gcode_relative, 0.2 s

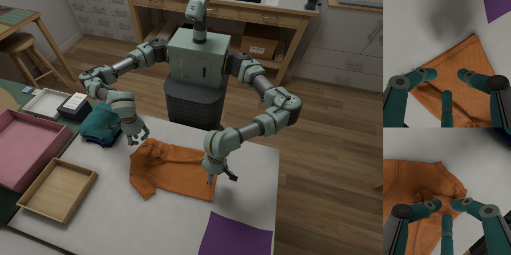R 497 -146 113, 0 0 -100, -100 0 0, 19, tips 0 -18 146, 15 8 145, -15 8 145. L 552 209 94, 0 0 -100, 100 0 0, 37, tips 0 27 147, 23 -13 147, -23 -13 147. Base. Camera 886 226 863, -56 -17 -81, -29 96 0

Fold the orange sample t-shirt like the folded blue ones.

T1 G91 G1 X-8.0 Y-12.7 Z-1.5 A0.0 B0.0 C0.0 S12.8
T1 M100 (thumb) 0.0 -1.2 0.9
T1 M100 (index) 1.7 0.4 1.2
T1 M100 (middle) -1.4 0.7 0.9
T2 G91 G1 X21.2 Y1.3 Z-2.2 A0.0 B0.0 C0.0 S37.1
